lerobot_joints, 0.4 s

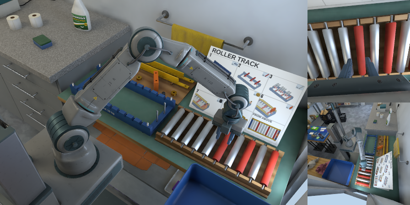R joints 24 45 -36 89 30 57 -70, 445 -417 84, 0 1 -100, 2 -100 -1, 36. Torso joints 476. Base. Camera -247 -539 912, 59 39 -70, 56 -83 1
{"j1.pos": 24.0, "j2.pos": 44.5, "j3.pos": -35.7, "j4.pos": 89.0, "j5.pos": 29.7, "j6.pos": 56.6, "j7.pos": -69.7, "grip.pos": 33, "t1.pos": 476.3, "forward.pos": 0.0, "left.pos": 0.0, "turn_left.pos": 0.0}

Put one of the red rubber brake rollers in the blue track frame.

{"j1.pos": 23.9, "j2.pos": 46.7, "j3.pos": -36.1, "j4.pos": 87.6, "j5.pos": 31.5, "j6.pos": 56.1, "j7.pos": -70.3, "grip.pos": 33, "t1.pos": 476.4, "forward.pos": 0.0, "left.pos": 0.0, "turn_left.pos": 0.0}
